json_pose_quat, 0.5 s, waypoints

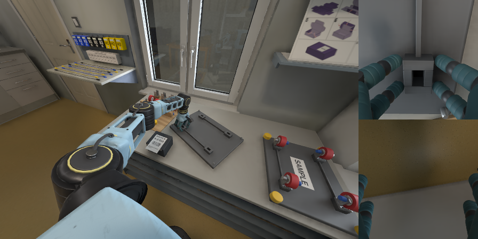R 173 -338 599, 1 0 -100, 99 16 1, 112, tips 19 -66 131, 19 66 131, -19 66 131, -19 -66 131. L 562 461 699, 0 0 -100, -99 13 0, 36, tips 19 26 131, 19 -26 131, -19 -26 131, -19 26 131. Base. Head 44 41. Camera 113 59 1290, 54 53 -65, 70 -72 0
{"right": {"position": [0.173, -0.338, 0.599], "rotation": [0.002, 0.648, 0.761, 0.002], "gripper": 0.112, "thumb": [0.019, -0.066, 0.131], "index": [0.019, 0.066, 0.131], "middle": [-0.019, 0.066, 0.131], "ring": [-0.019, -0.066, 0.131]}, "left": {"position": [0.562, 0.461, 0.699], "rotation": [0.000, 0.661, -0.751, 0.000], "gripper": 0.036, "thumb": [0.019, 0.026, 0.131], "index": [0.019, -0.026, 0.131], "middle": [-0.019, -0.026, 0.131], "ring": [-0.019, 0.026, 0.131]}, "base": [0.000, 0.000, 0.000], "head": [0.769, 0.712]}

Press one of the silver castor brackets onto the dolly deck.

{"right": {"position": [0.173, -0.337, 0.599]}, "left": {"position": [0.561, 0.461, 0.763], "gripper": 0.051, "thumb": [0.019, 0.034, 0.131], "index": [0.019, -0.034, 0.131], "middle": [-0.019, -0.034, 0.131], "ring": [-0.019, 0.034, 0.131]}, "head": [0.766, 0.714]}
